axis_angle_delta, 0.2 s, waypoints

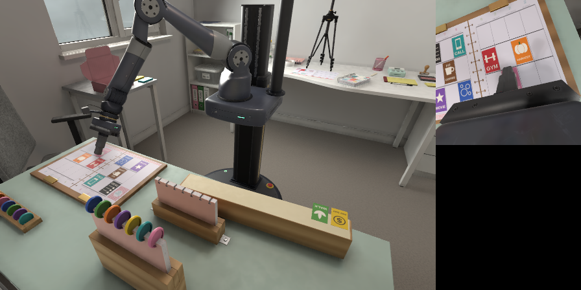R 554 -336 808, 60 0 -80, -1 -100 0, 0. Base. Camera 977 420 1293, -74 -41 -53, -48 88 -1

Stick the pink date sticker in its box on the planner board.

position: 0.0 0.0 -0.4; rotation: -0.77 -0.48 -0.42 0.5; gripper: 0.0
base: 0.0 -0.1 0.0
